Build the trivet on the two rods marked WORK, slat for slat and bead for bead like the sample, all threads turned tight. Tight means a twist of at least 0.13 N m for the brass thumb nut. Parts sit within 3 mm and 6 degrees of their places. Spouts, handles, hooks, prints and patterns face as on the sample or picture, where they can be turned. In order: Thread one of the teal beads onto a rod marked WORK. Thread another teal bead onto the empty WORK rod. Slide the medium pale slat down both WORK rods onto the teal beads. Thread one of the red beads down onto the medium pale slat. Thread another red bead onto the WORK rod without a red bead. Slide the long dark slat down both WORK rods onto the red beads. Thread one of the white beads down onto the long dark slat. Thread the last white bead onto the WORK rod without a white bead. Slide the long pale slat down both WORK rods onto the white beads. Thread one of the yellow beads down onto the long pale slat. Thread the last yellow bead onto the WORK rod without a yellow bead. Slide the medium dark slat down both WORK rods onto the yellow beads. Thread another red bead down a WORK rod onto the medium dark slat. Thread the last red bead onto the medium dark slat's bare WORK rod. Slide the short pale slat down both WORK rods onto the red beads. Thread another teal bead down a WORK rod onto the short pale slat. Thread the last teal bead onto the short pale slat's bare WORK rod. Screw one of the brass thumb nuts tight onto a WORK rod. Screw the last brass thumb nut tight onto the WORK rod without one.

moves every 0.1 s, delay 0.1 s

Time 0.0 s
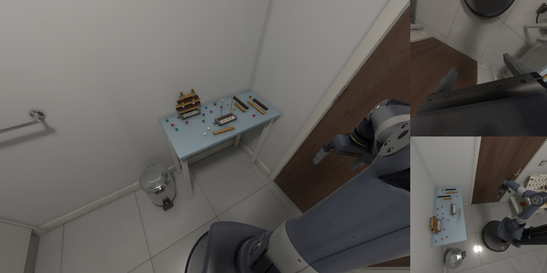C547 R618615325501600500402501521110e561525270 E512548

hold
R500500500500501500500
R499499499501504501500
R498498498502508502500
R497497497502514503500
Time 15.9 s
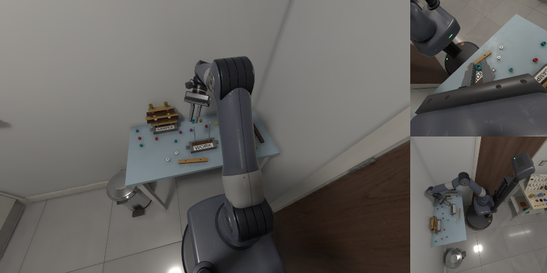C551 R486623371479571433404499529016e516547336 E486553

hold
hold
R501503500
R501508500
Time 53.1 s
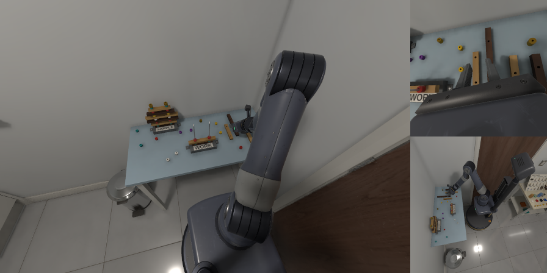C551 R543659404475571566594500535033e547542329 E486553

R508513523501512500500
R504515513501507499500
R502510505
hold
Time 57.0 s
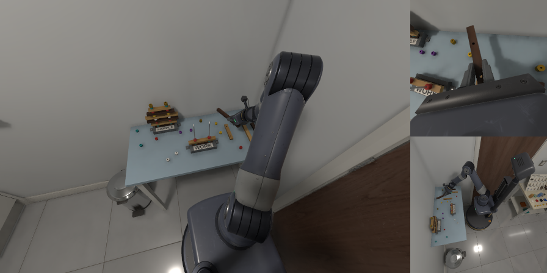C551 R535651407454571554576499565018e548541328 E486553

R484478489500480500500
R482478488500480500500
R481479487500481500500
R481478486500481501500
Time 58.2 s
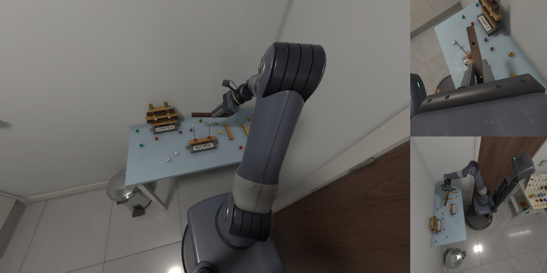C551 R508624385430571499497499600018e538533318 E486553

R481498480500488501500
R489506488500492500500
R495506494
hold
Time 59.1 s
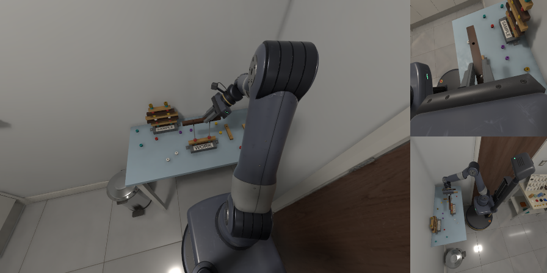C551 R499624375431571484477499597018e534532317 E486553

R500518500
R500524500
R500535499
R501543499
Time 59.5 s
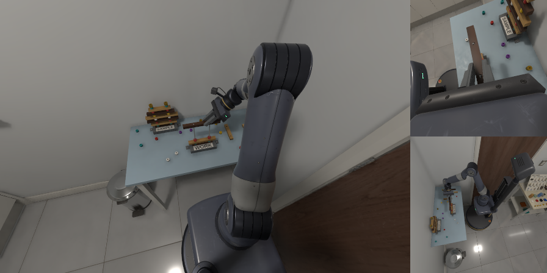C551 R499633376431571484477499597018e535536324 E486553

R501545500
R500543500
R500533499
R500521499500500500515
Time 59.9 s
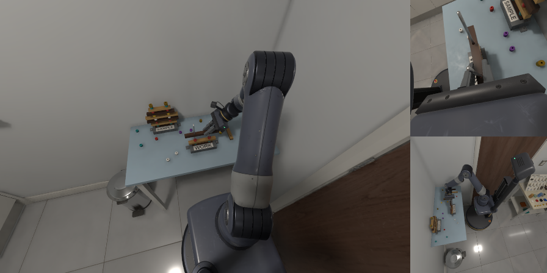C551 R499650376431571484477499597018e536543333 E486553

R501510499
hold
hold
hold
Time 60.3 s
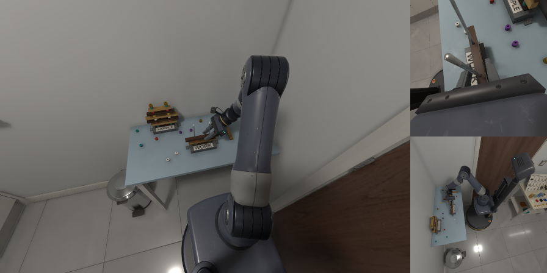C551 R499656376431571484477499597033e536547336 E486553

hold
R508491501
R517482503
R524476503501499500500
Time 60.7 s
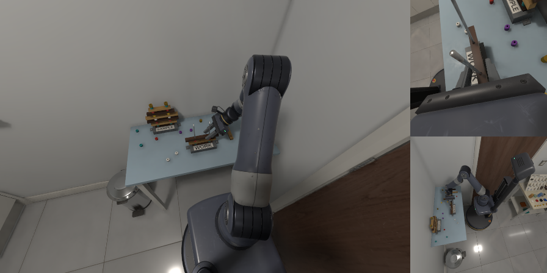C551 R501654376431571484477499597033e537546335 E486553

R527475499500497500500
R528475487500493500500
R527476475500488500500
R517473469500485500500
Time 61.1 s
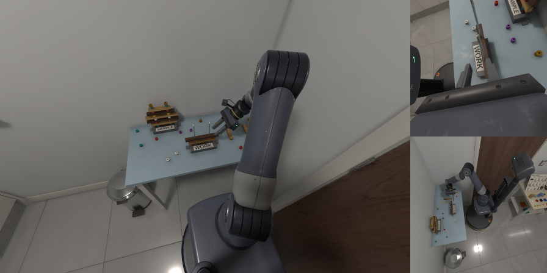C551 R513643373433571479470499595033e541541329 E486553

R503471469500483500500
R483471474500483499500
R466476480501484498500
R456486482501485497500
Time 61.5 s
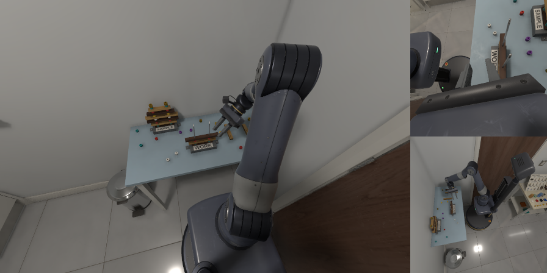C551 R511631362441572464448499585033e539535321 E486553

R454497481502485497500
R453504480502484497500
R455508481503484498500
R455511482503484498500
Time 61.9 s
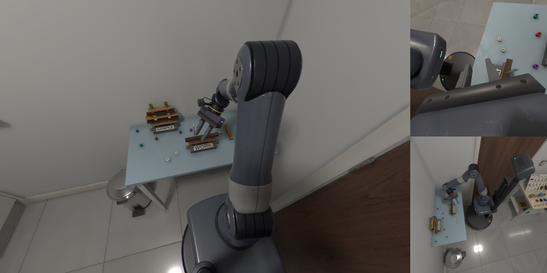C551 R491630353454576454429500570033e527532316 E486553

R456514482502484498500
R458518485501483499500
R459521489501482501500
R462525493499483502500
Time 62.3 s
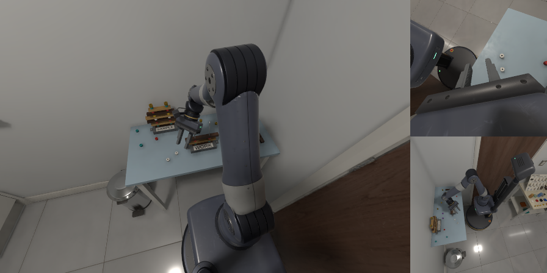C551 R471637346469578446413500549033e514535319 E486553

R465528496498483502500
R470530501496483502500
R473532504495484502500
R479533505495486501500
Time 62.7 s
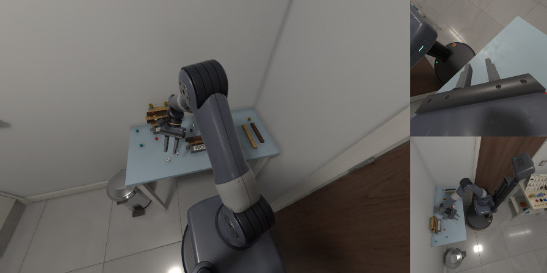C551 R455652346485574435402499521033e496551331 E486553

R485530505496489501500
R491525503497494501500
R496519501499497501500
R499510500
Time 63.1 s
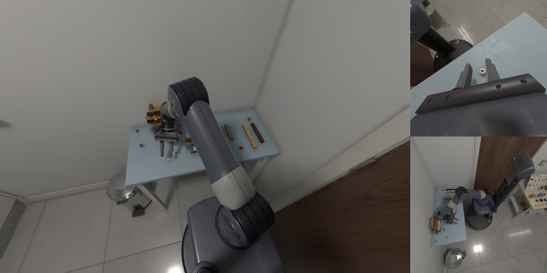C551 R450663347492571430401500510033e489562337 E486553

hold
R501499500
hold
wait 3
R502499500
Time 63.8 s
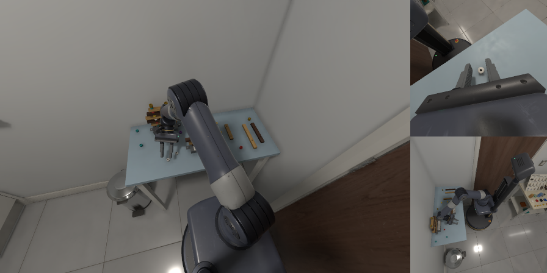C551 R450665347492571430400499510033e488564338 E486553

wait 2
R501499499
hold
R501504499
R501513499
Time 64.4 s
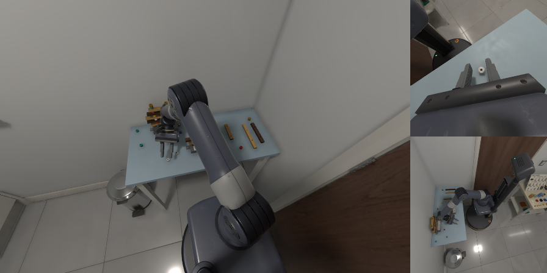C551 R450665347492571430400499510033e488564338 E486553

R501519499
R501519499
R501513499500500500500
R501505499
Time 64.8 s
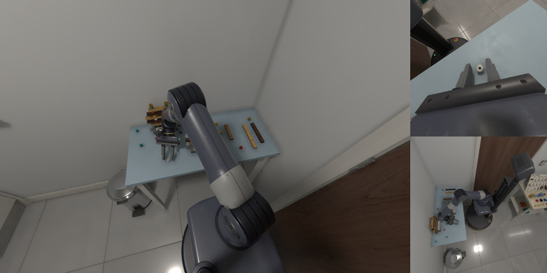C551 R450672347492571430400499510033e487570341 E486553

hold
R501499500500500500466
hold
hold
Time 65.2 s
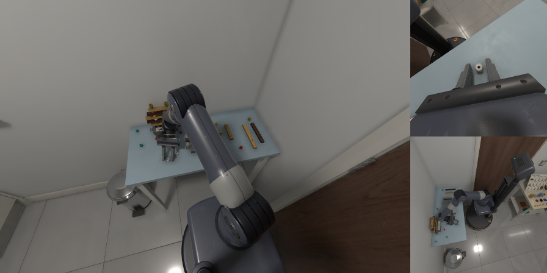C551 R450673347493571430400499510025e487570341 E486553

hold
hold
hold
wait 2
R504487499501497500500
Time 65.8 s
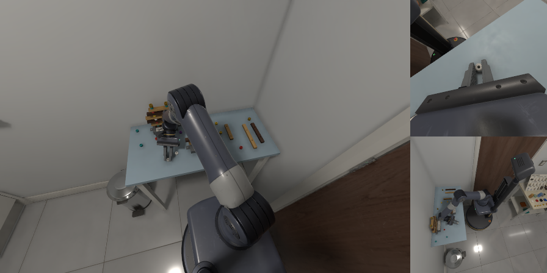C551 R450673347493571430400499510016e487570341 E486553

R508475498501494500500
R514469497502489500500
R520471497502484500500
R523473498502481500500
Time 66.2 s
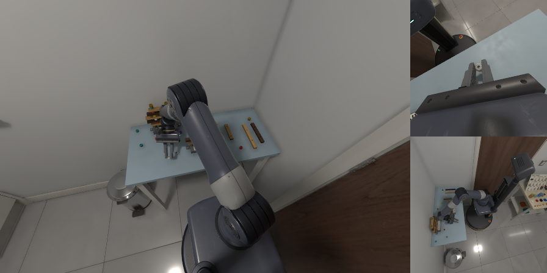C551 R454663347501573431400499497016e488564337 E486553

R522476498502481500500
R522476499502481500500
R523476501502481500500
R522476503501482500500
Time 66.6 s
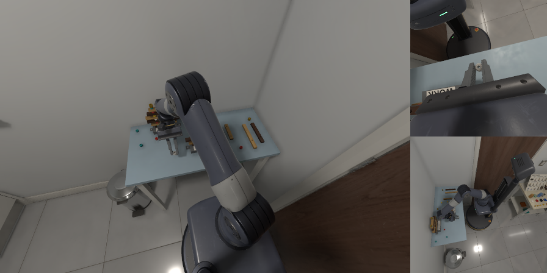C551 R465651347523575438406500465016e490554330 E486553

R521475505501482501500
R522474508501481500500
R522474510500481500500
R521473513500481500500
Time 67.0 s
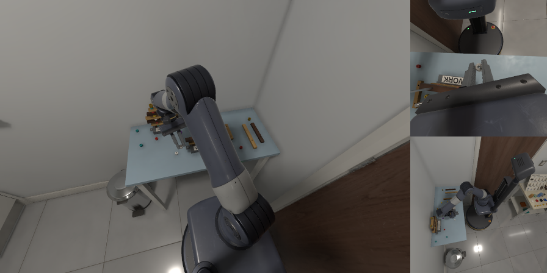C551 R474640350538576448420499440016e493547325 E486553

R521473517500482499500
R520472523499481498500
R519471528498482498500
R517473531498483497500
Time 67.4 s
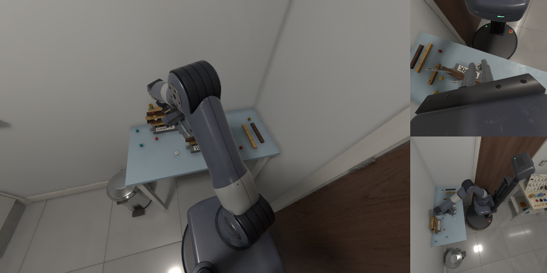C551 R483628360553575459439500420016e495545324 E486553

R516477532498484497500
R511490525499488497500
R507502516500493498500
R504505506500497499500
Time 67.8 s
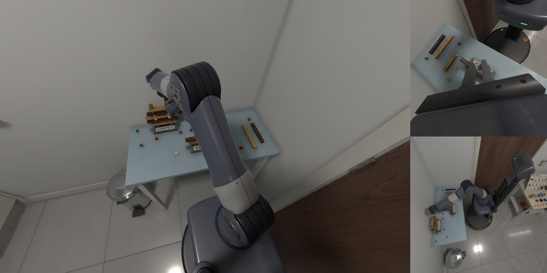C551 R487623371562572468455500411016e495547326 E486553

R502502501
hold
hold
hold
R501504499
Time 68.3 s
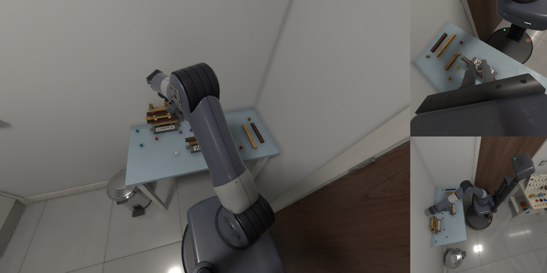C551 R488624372563571469455500411016e495548327 E486553

R501509499
R501514499
R501519499
R501530500
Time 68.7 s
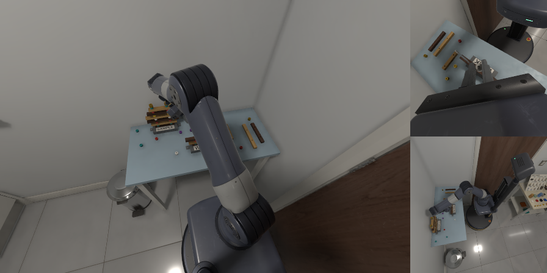C551 R488630372563571469455500411016e493550328 E486553

R501539500
R501541499
R501538499
R501529499
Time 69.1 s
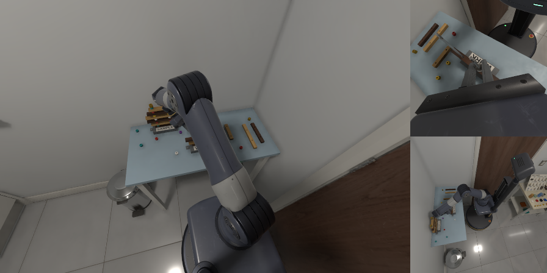C551 R488645372563571468455500411016e491555332 E486553

R501519499500500500518
R501508499
R501502500
hold
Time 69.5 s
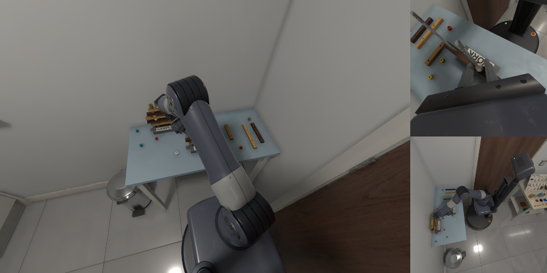C551 R488653372563571468455500411031e489560335 E486553

hold
hold
R494491502
R486484504500499500500
R479481501500497500500
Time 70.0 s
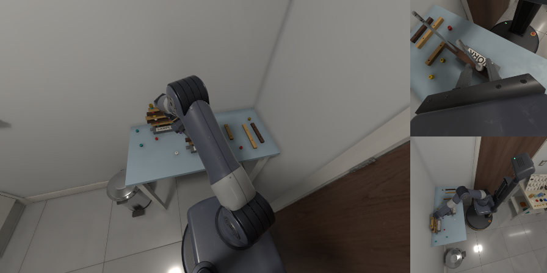C551 R486650373563571469455500411034e488560335 E486553

R474483496500494500500
R471494485500490500500
R470508476500486500500
R473520475500484500500
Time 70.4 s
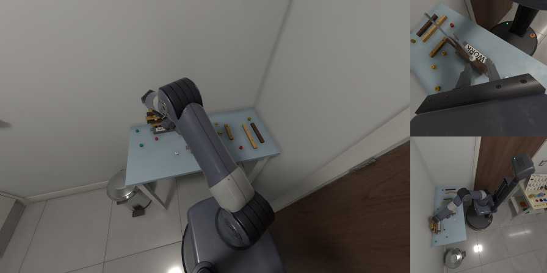C551 R475646370566571475464500407034e483560330 E486553

R476527478500484501500
R482529483500488501500
R487528488500491500500
R493523493500495500500
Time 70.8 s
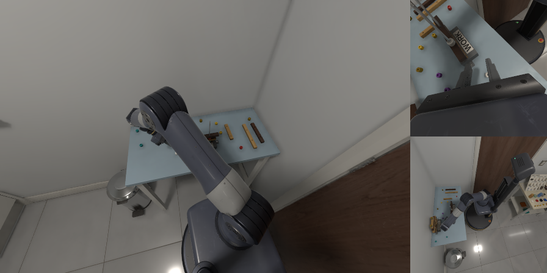C551 R464658360570571491487500401034e472564324 E486553

R497517497500498501500
R500509498
R501502499
hold
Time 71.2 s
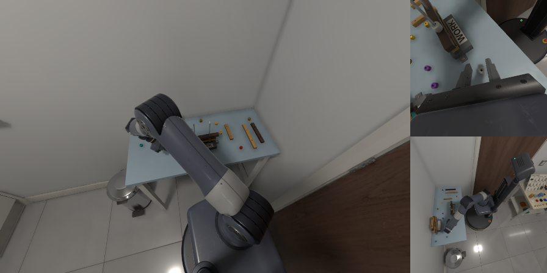C551 R462664359570571493490500400034e470567324 E486553

hold
R500509500
R500518500
R501520499
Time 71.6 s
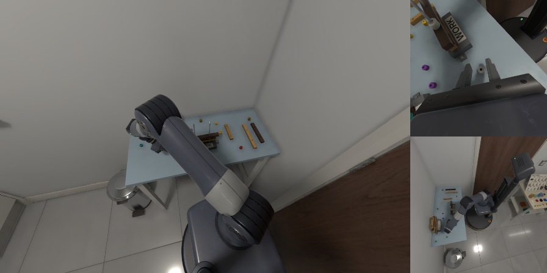C551 R462667359570571493490500400034e469568324 E486553

R501516499
R501509499
hold
hold
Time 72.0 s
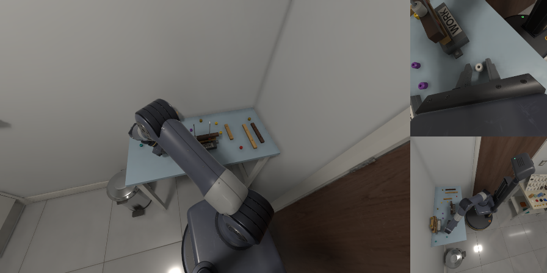C551 R462673359570571493490500400034e468572326 E486553

R501499500500500500466
hold
hold
hold
hold
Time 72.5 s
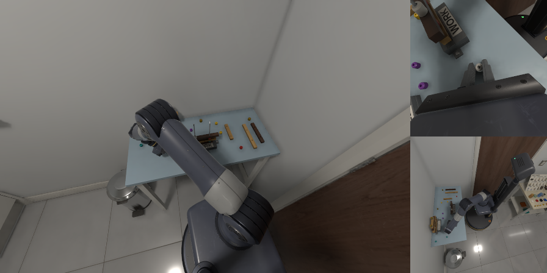C551 R462673359570571493490500400016e468572326 E486553

hold
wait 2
R502487499501503500500
R504475498501507500500
R506471497500513500500
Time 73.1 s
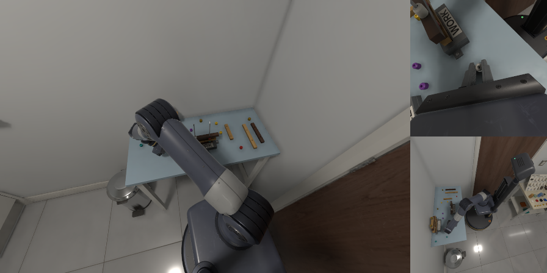C551 R462671359570571492488500401016e468571325 E486553

R508473496499517500500
R508475496499518500500
R508478496500518500500
R508480496500519500500
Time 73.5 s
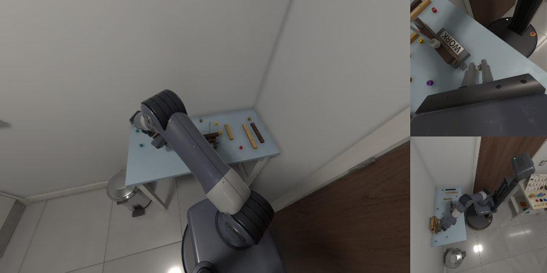C551 R465659357565571474463500407016e476564328 E486553

R508480497500519500500
R508480497500519500500
R508482497500518500500
R509482497500518500500
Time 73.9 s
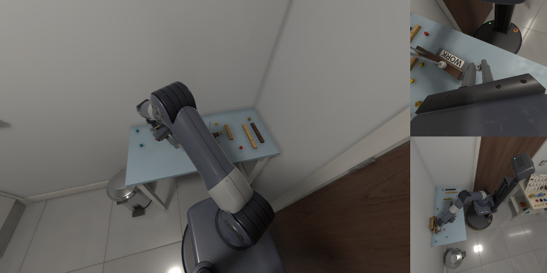C551 R468651356557571459441500419016e481561330 E486553

R509482498499518500500
R509482499499519500500
R509484499500519500500
R510484499500518500500
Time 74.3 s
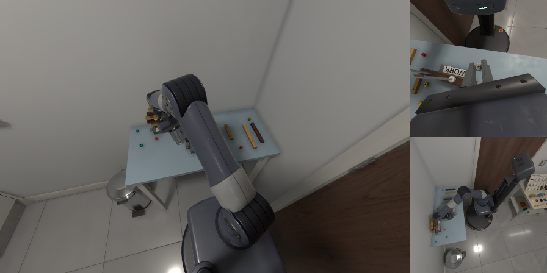C551 R471644356543571444421500439016e488556332 E486553

R510485500500518500500
R510485501500518500500
R510486502500518500500
R510486502500519500500
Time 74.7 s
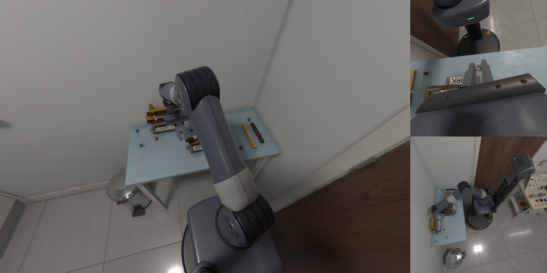C551 R475637356526571435407500463016e497552332 E486553

R511487502499519500500
R511487503500518500500
R511488504500518500500
R511489505500518500500
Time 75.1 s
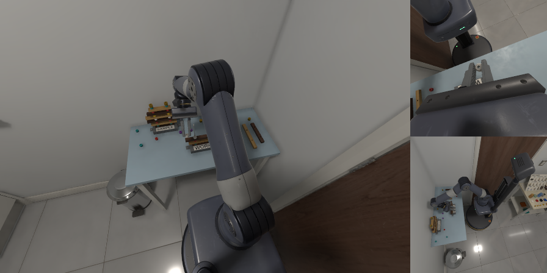C551 R480631358504571430400500494016e507547332 E486553

R512490506500518500500
R512490506500518500500
R512490506500519500500
R512491506500518500500
